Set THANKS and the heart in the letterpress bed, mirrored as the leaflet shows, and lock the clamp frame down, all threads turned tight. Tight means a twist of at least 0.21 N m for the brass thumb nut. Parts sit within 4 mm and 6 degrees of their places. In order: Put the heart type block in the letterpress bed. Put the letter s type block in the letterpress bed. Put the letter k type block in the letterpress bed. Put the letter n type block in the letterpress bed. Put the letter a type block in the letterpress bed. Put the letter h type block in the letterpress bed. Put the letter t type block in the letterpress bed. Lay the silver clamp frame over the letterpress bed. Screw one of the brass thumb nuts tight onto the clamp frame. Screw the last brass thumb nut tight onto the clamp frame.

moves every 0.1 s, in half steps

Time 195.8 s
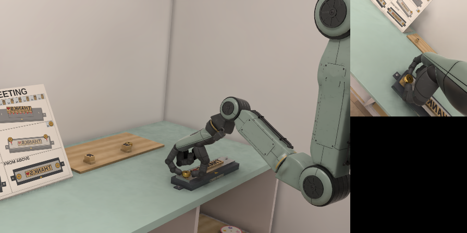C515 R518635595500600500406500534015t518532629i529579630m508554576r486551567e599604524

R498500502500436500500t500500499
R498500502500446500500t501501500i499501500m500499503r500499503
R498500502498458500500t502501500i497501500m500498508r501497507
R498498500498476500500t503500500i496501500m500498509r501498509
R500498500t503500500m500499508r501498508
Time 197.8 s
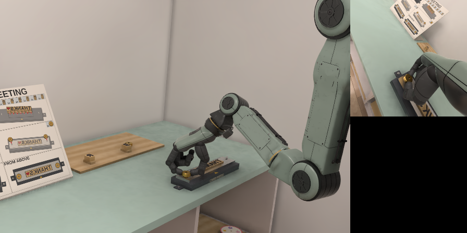C515 R518636596500600499402500518007t519537628i524575630m508553581r487549573e595604530

R504500496502566500500
R503500494502566500500t507517492i503484492m500500496r500501497
R503500492500562502500
R499498488502542502500i503486493m500501497r500501497
R497498488502518500500
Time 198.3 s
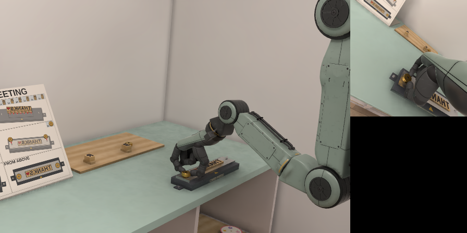C515 R519636597499600500422499563005t517539627i524574629m508553576r487550569e602604522

R495498488
Rr500501499
Rt508513495i501487494
Rt504506498i500494498
Rt501500500i501500500r500499501
R497498490t501499500i501500500
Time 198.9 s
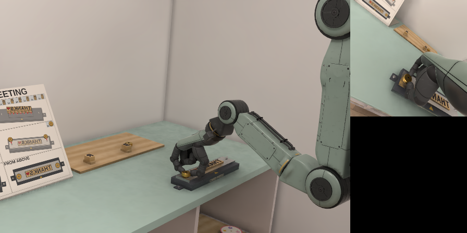C515 R519635597499600500423499564006t515539628i524574630m508554576r487551567e602604521

Ri501500499
R497500494500482498500t501499499i500499499
R496500496500458498500t501498499i500500499
R496500498500444500500t501495501i500501499
R498500500500436500500t501496500i500501498
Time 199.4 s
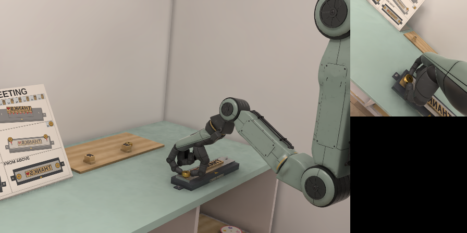C515 R518635595500600500409500541012t516535628i524578630m508554576r487550568e600604524

R498498502500434500500t501497499
R498500502500444500500t500500499
R498500500500456500500
R498500500500474500500i500500501
Rt500501500
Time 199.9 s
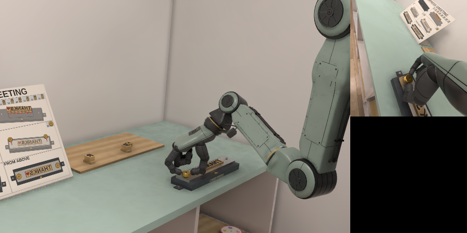C515 R518635596499600501400499496014t517533627i524579629m508554576r487550568e593604533

Rt501500500m500499503r500499503
R502500500498500500500t503499501i499501501m500499508r500499506
Rt504499501m500498509r500499507
Rm500500507r500499506
Rt503500501i500499500m500500507r500499506
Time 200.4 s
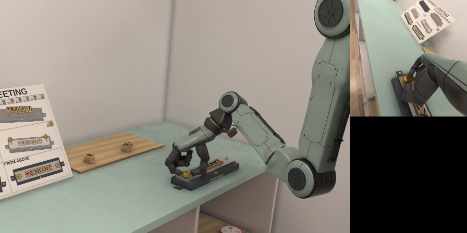C515 R518635596499600500400499495014t520532628i523580630m508552585r487549576e593604533

R498500500500492500500t502504500i500496500
R498500500500482500500t501505500i500495500
R500500500500476500500i499500500
R500502500500474500500t501503498i501496498m500500499r500500499
R502502500500480500500t501510496i502489495m500500496r500500497
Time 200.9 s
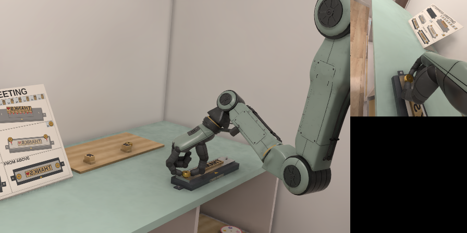C515 R518636596499600500402499479011t522535629i523579631m508552590r487548579e590604537

R506500501t501515493i503483492r500500496
R510500501500514498500t501515494i503483492m500500496r500500496
R512500501500534498500t501515494i503482492m500500496r500500496
R512498499500550500500t502514494m500500496r500500497
R510500499500564500500m500500496r500501497
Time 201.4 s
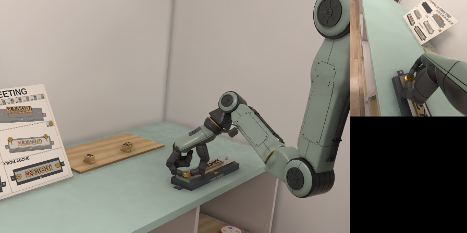C515 R518636595500600500400500497007t520539628i523578630m508552583r487548573e593604533

R510500499500568500500m500500496r500501497
R510500495500568502500m500500496r500501497
R509500491500566502500
R507498489502564500500m500501497r500501498
R503498490502550500500i504481491r500501498
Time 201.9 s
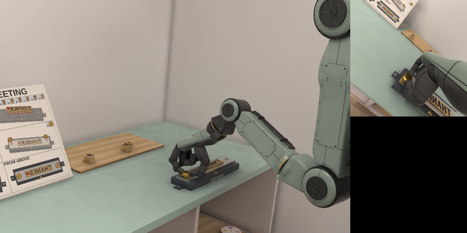C515 R520636596500600499417500556005t519540627i523578630m508553578r487550569e602604522

R495498492502524502500
R492498495i503483492m500501499r500502499
hold
R495498492500500500500t506514493
hold
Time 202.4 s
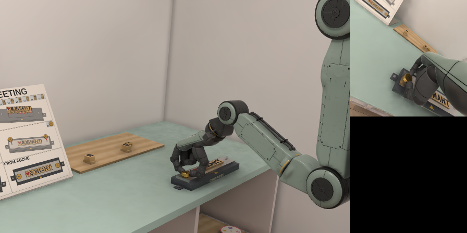C515 R519636596499600500424500565007t518539627i524576630m508554576r487552568e603604521

hold
R496498494t504508497i502491496
R496496494t500501500i500499500
Rt500499500i500501500
hold
Rt501499499i500500499
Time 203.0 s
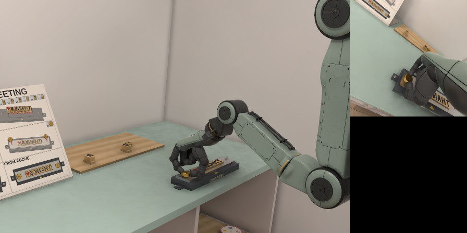C515 R519635596499600500424500564009t516537628i523578631m508554576r487552568e603604521

Rt501499500i500500499
R498494498t502496500i500503499
R498486498t504492500i499508499m500499506r500498505
R500470500t505486501i498513500m500498509r500499506
R500460502t503489502i499509500m500499510r500499506
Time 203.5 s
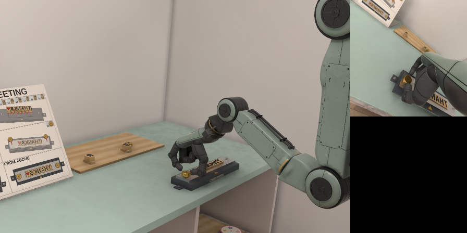C515 R519632595499600500424500564022t520528628i522586630m508553581r487550572e602604522

R495456508t501495501i499504500m500500507r500499506
R487460517m500500505r500498505
R471476539500496498500t500501500r500498504
R457490560500492498500
R441498585500490500500r500500502
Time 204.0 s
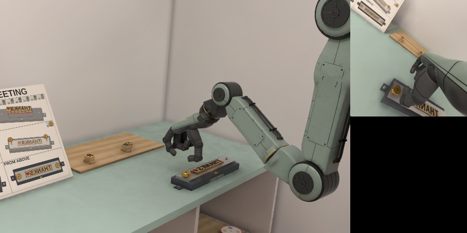C515 R513624604500600500422500562029t521523629i522590630m508552589r487548579e592604532

R430500602500490500500r500500501
R423498611500488500500
R421498613502488502500
R425498607502490502500
R432498600502490502500
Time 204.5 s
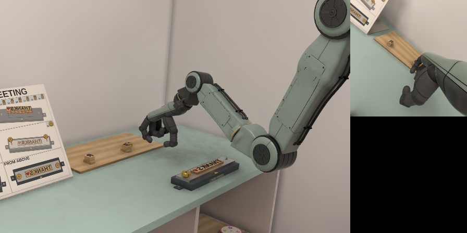C515 R492624633501600499415501553028t521523629i522590630m508552589r487548580e571596559

R436498592502490502500
R443500583502492502500
R446500577502492504500
R450500571502492504500
R457500562504494502500
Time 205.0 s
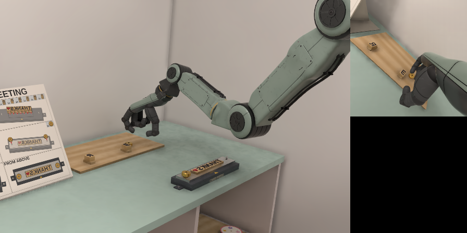C515 R477624656500600499411501545028t521523629i522590630m508552589r487548580e557581580

R461502556504496502500
R462508551502496502500
R470518545502496502500
R479530532502496502500
R487536517
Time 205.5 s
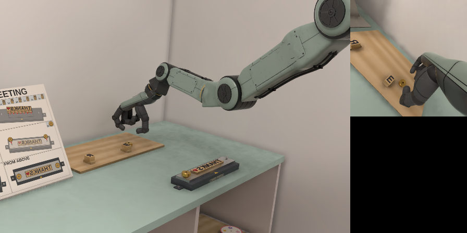C515 R468627669501600499409501541028t521523629i522590630m508552589r487548580e548565592

R497532506
R500524500
R500514498
R500508498
hold
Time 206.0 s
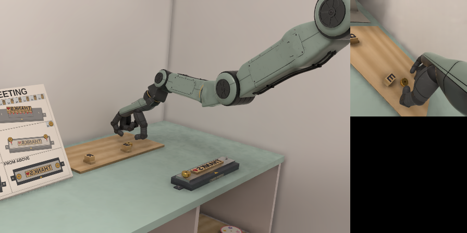C515 R467633670500600500409500541028t521523629i522590630m508552589r487548580e548563593

hold
hold
hold
R500506502t500501500i500497501
R500514502t501504500i501495501
R500522502
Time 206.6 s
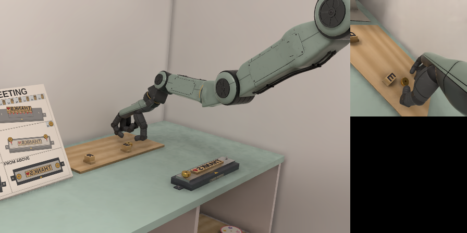C515 R467634670500600500409500541026t522525629i522588631m508552589r487548580e547562594

R500532500t501505500i501495500
R500530500i500495500
R500524500t500503500i500495500
R500514500t500502500i501495500
Rt500502500i501495500
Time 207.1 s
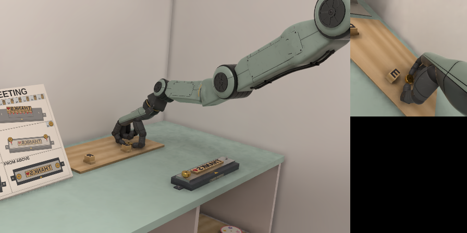C515 R467641670500600500409500541017t522530629i523580631m508552589r487548580e546559596

Rt500503500i501495500
Rt500503500i500495500
Rt500504500i500499500
R502498500t500502498i500497498r500500499
R502484500t500506497i501493497m500500497r500500496
